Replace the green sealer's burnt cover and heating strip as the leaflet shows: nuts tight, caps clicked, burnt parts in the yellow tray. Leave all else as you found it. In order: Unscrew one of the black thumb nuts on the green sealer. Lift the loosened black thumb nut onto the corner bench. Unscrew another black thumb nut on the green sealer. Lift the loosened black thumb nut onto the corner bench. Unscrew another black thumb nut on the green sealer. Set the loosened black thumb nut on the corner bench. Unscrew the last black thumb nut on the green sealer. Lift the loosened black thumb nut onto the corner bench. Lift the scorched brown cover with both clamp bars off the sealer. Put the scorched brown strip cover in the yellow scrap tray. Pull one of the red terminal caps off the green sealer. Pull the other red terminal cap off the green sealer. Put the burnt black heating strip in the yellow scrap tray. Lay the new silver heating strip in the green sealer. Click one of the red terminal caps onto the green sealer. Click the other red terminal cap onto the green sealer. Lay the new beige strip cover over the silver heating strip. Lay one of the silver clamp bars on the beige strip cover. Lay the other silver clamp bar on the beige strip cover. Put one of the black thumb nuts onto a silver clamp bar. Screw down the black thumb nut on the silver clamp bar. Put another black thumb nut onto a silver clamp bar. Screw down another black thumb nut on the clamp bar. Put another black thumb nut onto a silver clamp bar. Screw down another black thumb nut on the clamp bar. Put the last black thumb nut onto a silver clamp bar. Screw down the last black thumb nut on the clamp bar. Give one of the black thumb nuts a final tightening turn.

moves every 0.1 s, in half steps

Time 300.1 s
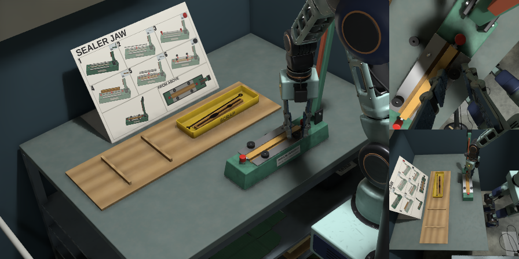C538 R552768583500600500599500512030e568635523

R500500500501380498500
R500500500500382500500
R500500500498382499500
R500498500498382499500
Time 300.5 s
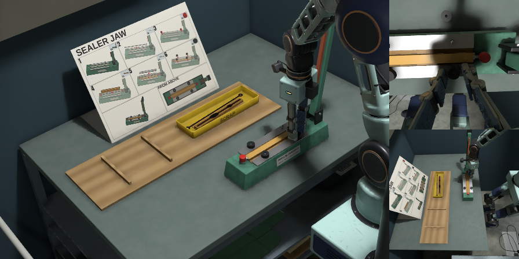C538 R552768583500600500553500585030e572635525

R500500500500382500500
R500500500500382500500
R500500500500400500482
R500500500500482500500
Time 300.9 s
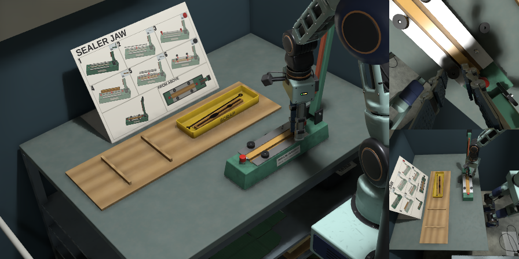C538 R552768583500600500481500598028e576635527

R500500500500570500500
R498500499500612500500
R497498501502620501500
R499498502502618501500
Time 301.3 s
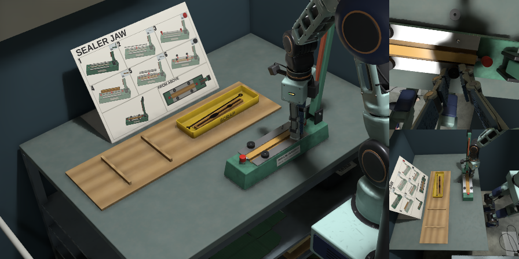C538 R552768582500600500557500582020e573635525

R499498502500620500500
R498498504500620500500
R498498504502618501500e474502489
R498498504502618501490
